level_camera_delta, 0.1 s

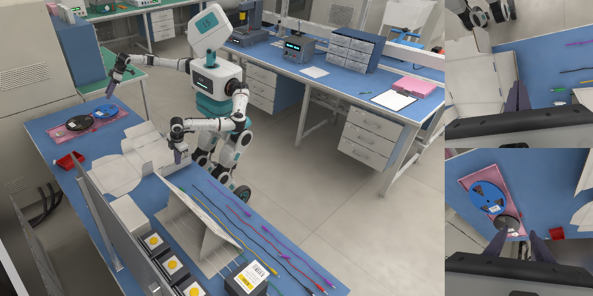R -726 869 1641, -53 83 -19, 35 0 -94, 60. L -245 1026 1176, -10 99 11, 63 14 -77, 2. Base. Camera 1909, 0 62 78, 100 0 0

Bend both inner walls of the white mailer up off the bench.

R500500500 L495501494499499499540 B500500500
